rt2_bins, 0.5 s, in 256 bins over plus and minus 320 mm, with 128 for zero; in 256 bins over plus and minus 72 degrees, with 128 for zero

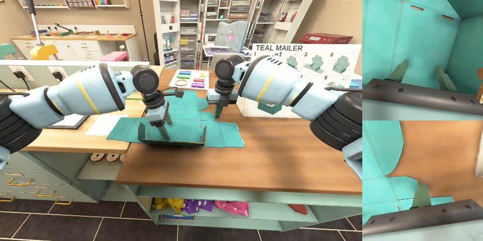R 649 -162 872, 0 0 -100, 1 -100 0, 0. L 558 51 877, -2 -26 -97, -100 6 0, 70. Base. Head 0 42. Camera 225 0 1220, 74 0 -67, 0 -100 0

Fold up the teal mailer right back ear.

0 127 129 129 128 102 125 255 128 128 128 128 128 128 92 128 128 128 128 128
